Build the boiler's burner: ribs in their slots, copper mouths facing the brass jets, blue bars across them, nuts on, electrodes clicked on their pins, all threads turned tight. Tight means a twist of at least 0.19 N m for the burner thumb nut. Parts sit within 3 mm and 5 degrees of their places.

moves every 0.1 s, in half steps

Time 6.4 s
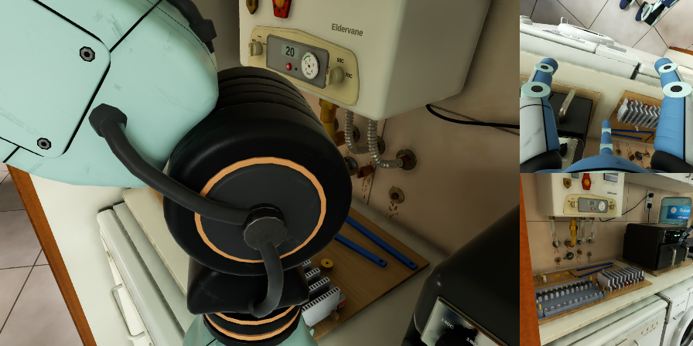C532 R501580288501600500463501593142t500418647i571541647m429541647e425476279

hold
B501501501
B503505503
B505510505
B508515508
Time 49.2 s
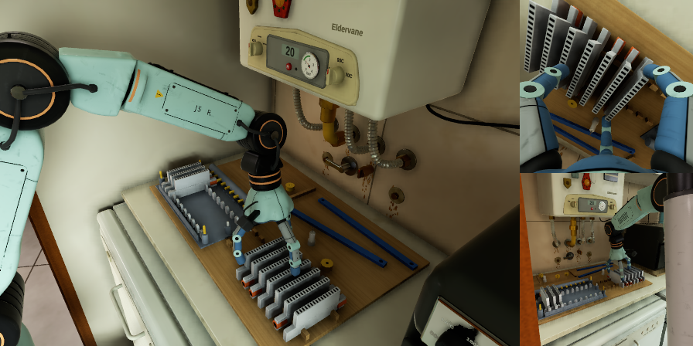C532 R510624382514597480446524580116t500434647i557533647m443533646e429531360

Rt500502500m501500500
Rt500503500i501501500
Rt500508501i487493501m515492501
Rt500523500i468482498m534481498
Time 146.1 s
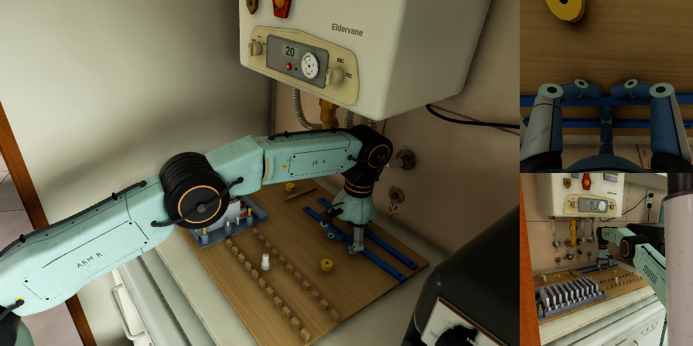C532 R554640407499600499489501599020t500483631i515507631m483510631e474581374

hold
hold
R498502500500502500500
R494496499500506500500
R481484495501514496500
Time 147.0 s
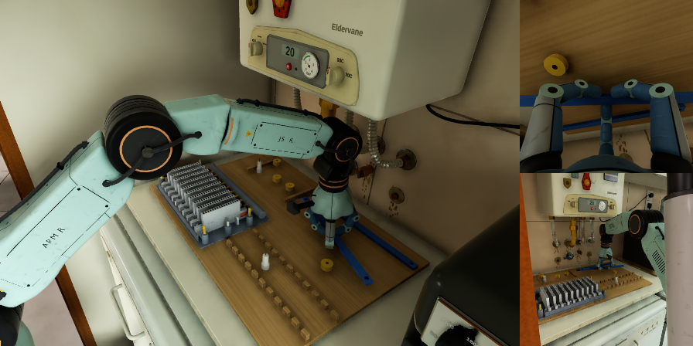C532 R541633405510599505525493597019t500483632i514508631m483510632e459555370

R422470500508562494500
R426470509506562499500
R428466516503564505500
R429466522503564507500
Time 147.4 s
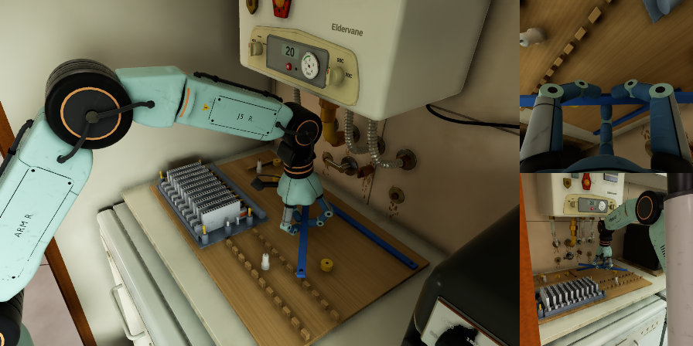C532 R525626407513599503567489574019t500483632i514508631m483510632e444541367

R430468525501564506500
R430468525501564506500
R434470528503564505500i497502499m506496496
R436476534505564505500
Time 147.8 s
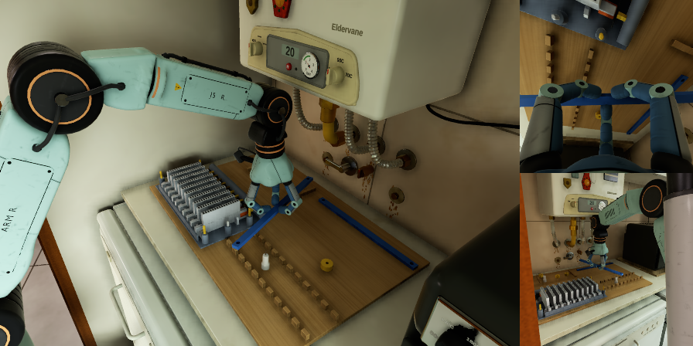C532 R509619413510600500594491534019t500483632i514508631m483510632e435536366

R443482542507564506500
R451490552511566507500
R455496559513566507500
R459498562512564509500
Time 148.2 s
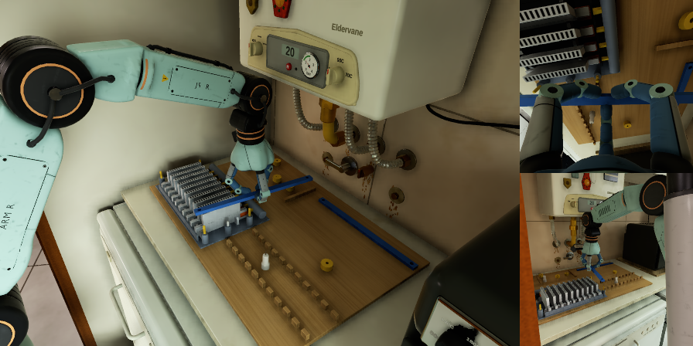C532 R499617425506600504599494486019t500483632i514508631m483510632e431534367

R458500564514566510500
R456502564514566511500i498502500m505496497
R457500562512564511500
R461502563509564512500
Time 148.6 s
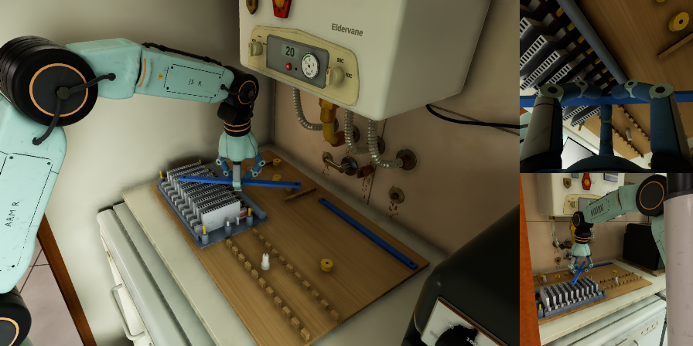C532 R489618439502599511581505441019t500483632i514508632m483510632e430535370

R464504565507566512500
R472510565503564507500
R481516563495560503500
R491518553492546500500
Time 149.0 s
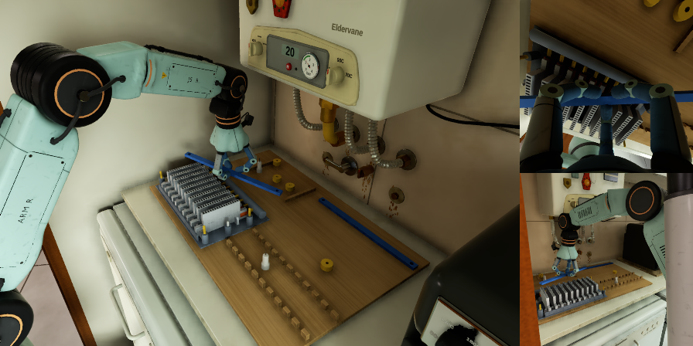C532 R484620453503599510546508412020t500483632i514508632m483510632e431538377

R501518541492534498500
R506514526497520497500
R507510514499510498500
R505506505m506495496
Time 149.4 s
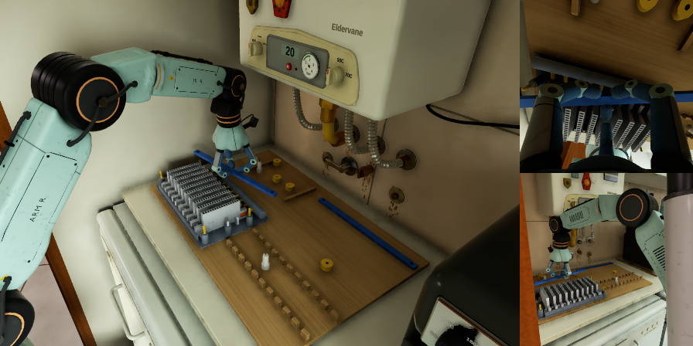C532 R485623458505600506534504406020t500483632i514508632m483510632e433543384

R503502503
hold
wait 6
R500502500
R500504500
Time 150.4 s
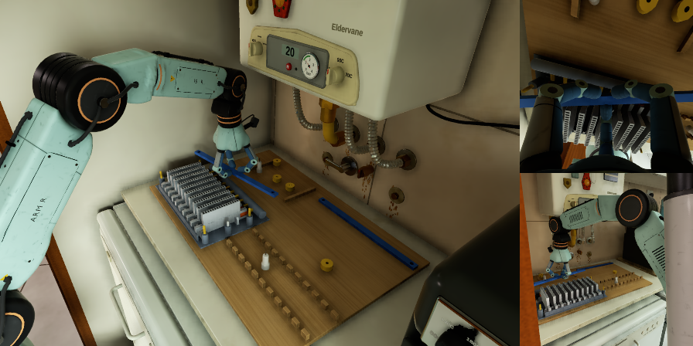C532 R485623458506600506534504406020t500483632i514508632m483510632e433543384

R500508500
R500512500
R500512502
R500512502
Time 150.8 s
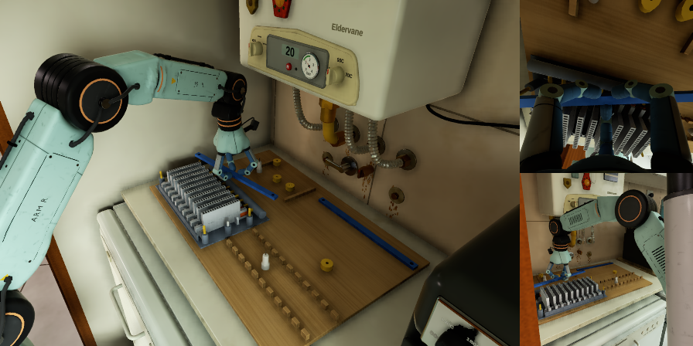C532 R485626458506600506534504406020t500483632i514508632m483510632e434544385

R500510502
R500506500
R500502500
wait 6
R500502500
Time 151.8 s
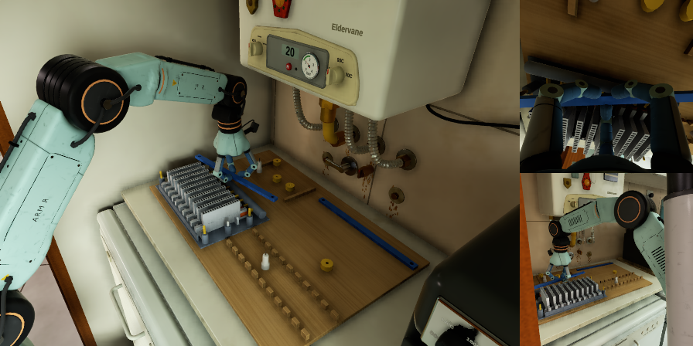C532 R485627458505600506534504406020t500483632i514508632m483510632e434544385

R498504501
R498506500
R500504500
R500502500
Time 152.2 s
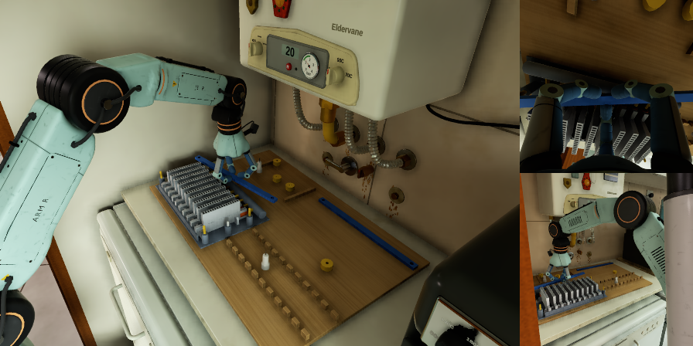C532 R485628459506600506534504406019t500483632i514508632m483510632e434545385

R500504500
R500506500
R500508500
R499508498
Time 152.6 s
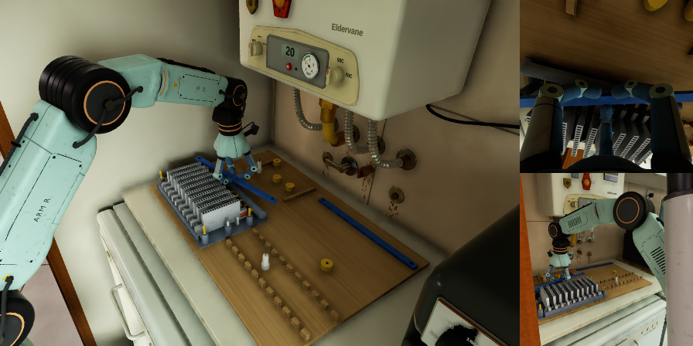C532 R485629459505600506534504406019t500483632i514508632m483509632e434545386

R499506498i497498498m505498498
hold
R500502500
hold
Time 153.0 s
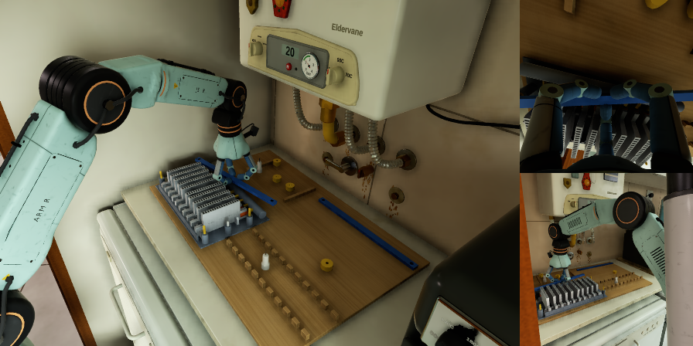C532 R485630459505600506533504406019t500483632i514507631m483509632e434545386

hold
hold
R502504500498498501500i498501499m505497497
R502506500490498506500
R504510501483498510500
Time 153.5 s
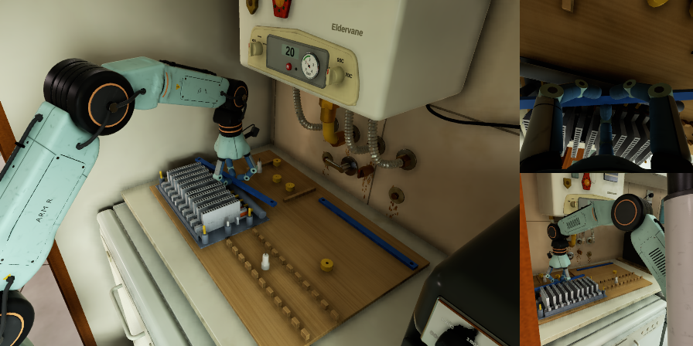C532 R485631459503600502534501406018t500483632i514506631m483509632e436547388

R503512503480498514500
R503514503485498513500i498500499
R501512502491498510500m504498498
R501506502495500505500t500501500i499500500m501499500
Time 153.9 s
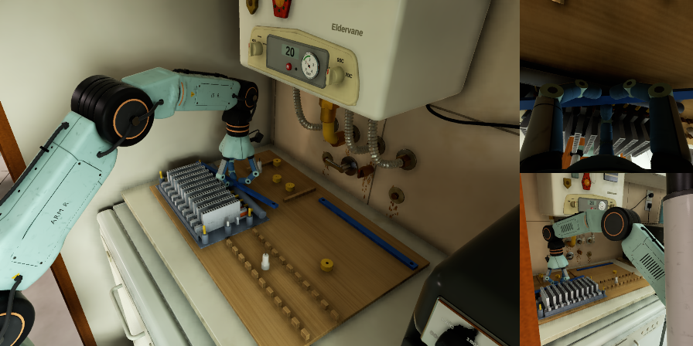C532 R486633459494599491535493407018t500483632i514506630m483510632e440556395

R503502503t500499500i501501500m499500500
R503502503t500496500i503502500m497501500
Rt500496500i504502501m497502500
hold
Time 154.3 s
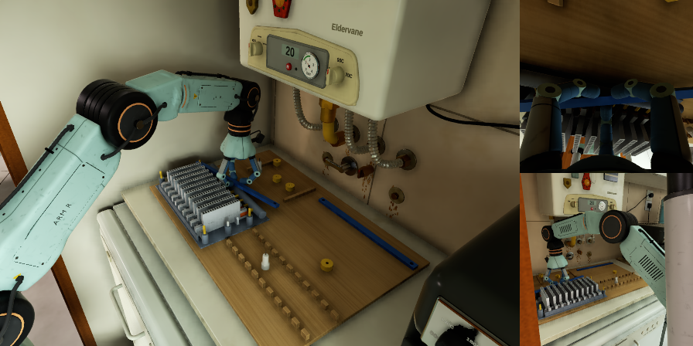C532 R486634459494599490535492407024t500480632i516507630m480511632e441557396

Rt500498500i503502501m500501500
Ri502503501m501499500
Rt500498501i502503501m501499500
Rt500496501i504503501m498501500
